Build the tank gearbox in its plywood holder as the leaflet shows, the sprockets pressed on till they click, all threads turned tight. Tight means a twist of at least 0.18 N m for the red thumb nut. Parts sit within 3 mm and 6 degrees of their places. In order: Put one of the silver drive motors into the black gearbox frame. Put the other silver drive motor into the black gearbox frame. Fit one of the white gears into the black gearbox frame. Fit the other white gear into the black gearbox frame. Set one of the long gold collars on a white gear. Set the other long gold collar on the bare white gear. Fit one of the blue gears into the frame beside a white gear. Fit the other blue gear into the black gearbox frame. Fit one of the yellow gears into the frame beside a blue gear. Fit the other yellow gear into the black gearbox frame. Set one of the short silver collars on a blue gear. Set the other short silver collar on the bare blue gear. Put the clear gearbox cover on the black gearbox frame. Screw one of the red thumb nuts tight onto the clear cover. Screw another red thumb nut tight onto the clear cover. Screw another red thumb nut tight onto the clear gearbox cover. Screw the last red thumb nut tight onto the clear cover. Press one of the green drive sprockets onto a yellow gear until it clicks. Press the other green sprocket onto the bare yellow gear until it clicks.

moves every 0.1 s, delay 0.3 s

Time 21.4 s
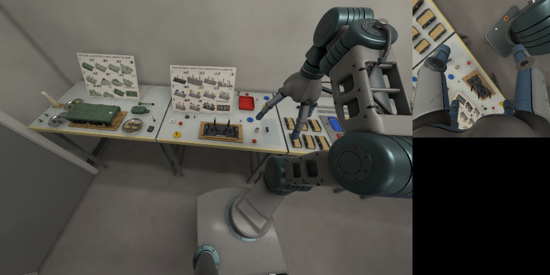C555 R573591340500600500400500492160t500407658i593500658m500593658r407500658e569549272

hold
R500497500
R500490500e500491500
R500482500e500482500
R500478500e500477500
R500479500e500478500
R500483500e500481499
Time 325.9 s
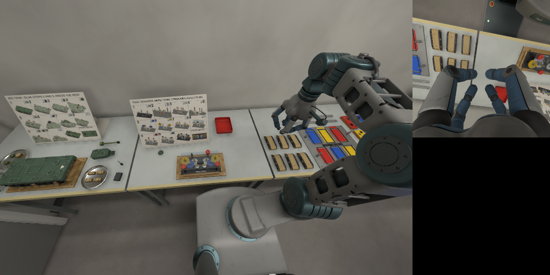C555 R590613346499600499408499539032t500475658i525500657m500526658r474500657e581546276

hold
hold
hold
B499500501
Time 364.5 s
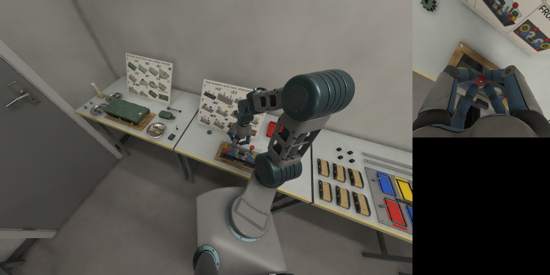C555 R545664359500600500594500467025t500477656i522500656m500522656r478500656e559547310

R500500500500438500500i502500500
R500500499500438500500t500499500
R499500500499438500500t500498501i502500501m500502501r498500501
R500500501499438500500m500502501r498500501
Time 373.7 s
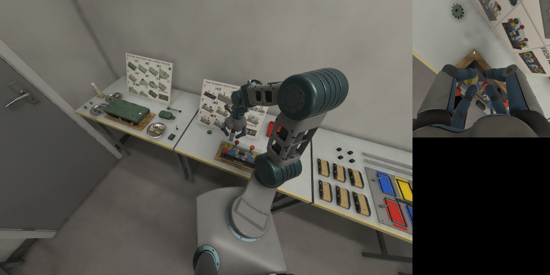C555 R533659369500600500598500482035t500473657i527500658m500527658r473500657e552549319

R460517535501460501500
R466517530501468501500
R473516523501479501500
R484514514501489500500
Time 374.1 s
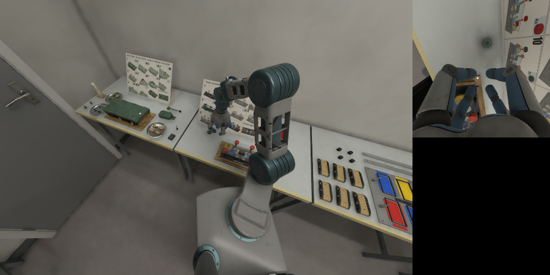C555 R516666384501600499591500541035t500473657i527500658m500527658r473500657e539558335

R493512506
R499507502
hold
hold
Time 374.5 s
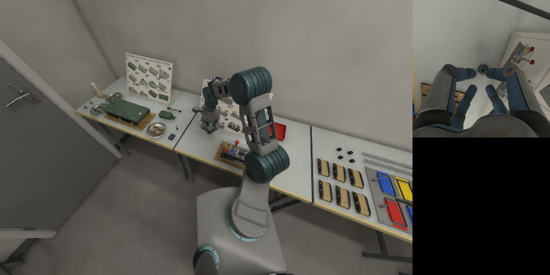C555 R506672391501600499577500564035t500473657i527500658m500527658r473500657e533563341

R500500500
hold
R500504500
R500512501
R500518501500500501500
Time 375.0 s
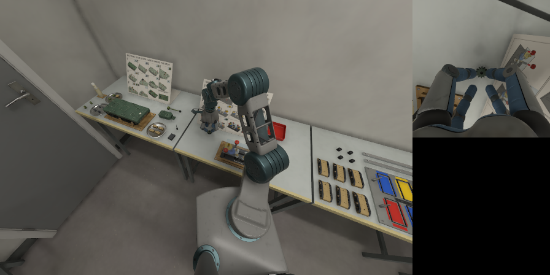C555 R506674392500600500577500564035t500473657i527500658m500527658r473500657e532564342

R499520501
R500518500
R500514499
R500508500t500505500i495500500m500494500r505500500
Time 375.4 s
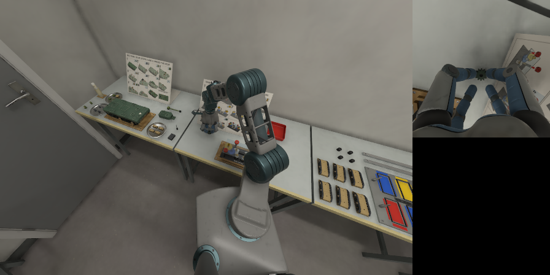C555 R505678392500600500577500564035t500473657i527500658m500527658r473500657e531566344

R500503500
Ri495500500
Rt500505500i495500500m500495500r505500500
Rt500505500i495500500m500495500r505500500
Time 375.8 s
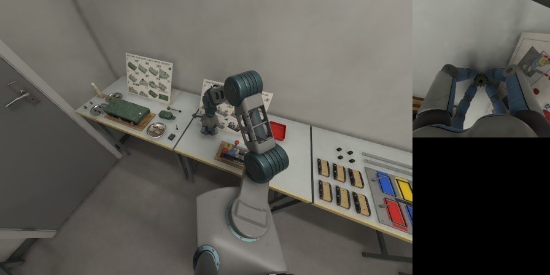C555 R505684393500600500577500564031t500475657i525500658m500525658r475500657e530568347

Rt500501500i499500500m500499500r501500500
Rt500503498i495500497m500494497r505500497
Rt500506497i490500495m500489495r509500495
Rt500508496i487500494m500487494r512500494
hold
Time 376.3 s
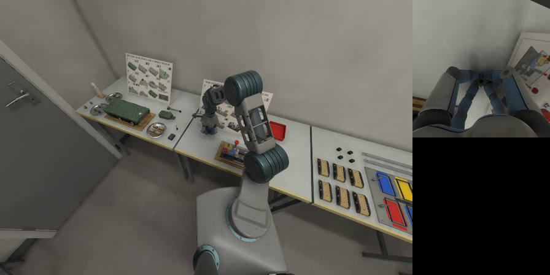C555 R505684393500600500577500564024t500478658i521500658m500522658r478500658e530568347

R501498498
R503491495
R508483489500493500500
R514478480500480500500e519483478
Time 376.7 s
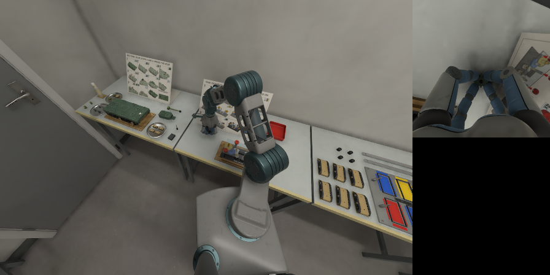C555 R506684392500600500577500564022t500479657i520500657m500521657r479500657e530568346

R520477473500468500500
R523477470500461500500
R522478469499458500500
R522478469499457499500
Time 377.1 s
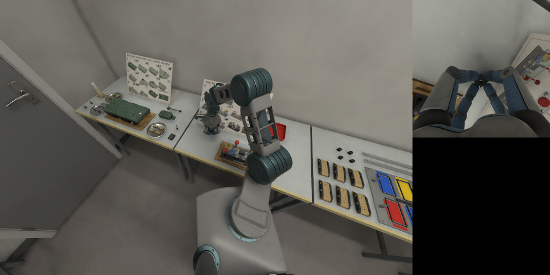C555 R511675385500600501558500582022t500479657i520500657m500521657r479500657e537562338

R523478469500457499500
R523478469500457500500
R523479469499457500500
R523479469499457499500
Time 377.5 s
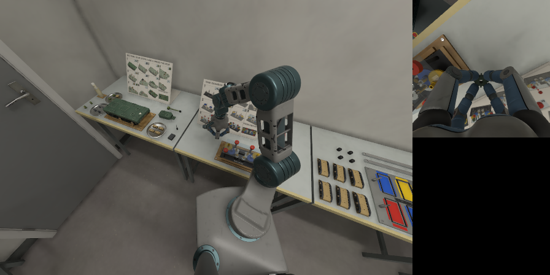C555 R520666372500600501500499600022t500479657i520500657m500521657r479500657e548553324

R521485472499464499500
R517493476499477500500
R511502485499489500500
R505507493
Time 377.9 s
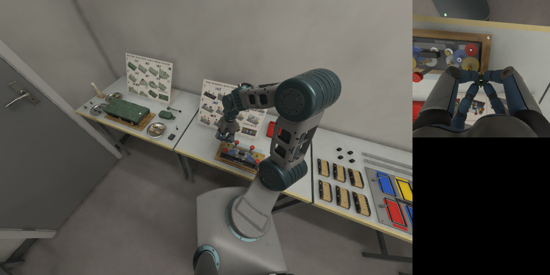C555 R530658360500600501444499583022t500479657i520500657m500521657r479500657e558548310

R501509499499499499500
R500507500
R500504500500500500500
hold
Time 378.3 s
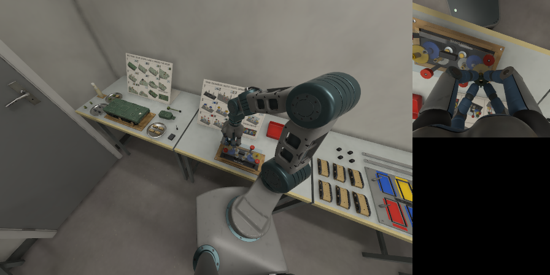C555 R533660355500600500436500577022t500479657i520500657m500521657r479500657e561548307

hold
hold
hold
R500500501499500500500
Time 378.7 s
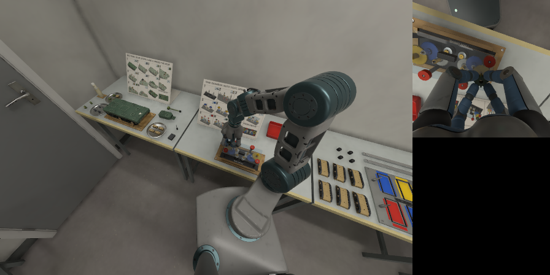C555 R533661355500600500436500577022t500479657i520500657m500521657r479500657e560548308

R500501502495500501500
R500502504491500501500
R500502505489500501500
R500502504489500501500
R500502502493500501500
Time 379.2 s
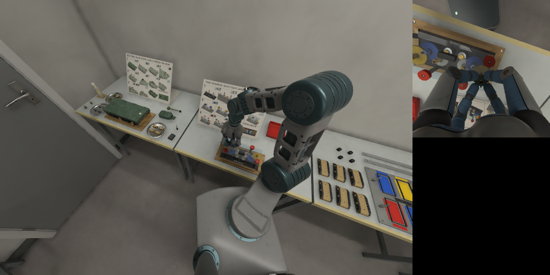C555 R533661356499600493436505577022t500479657i520500657m500521657r479500657e559549312

R500503500
R500502498
R500501497
R500501497
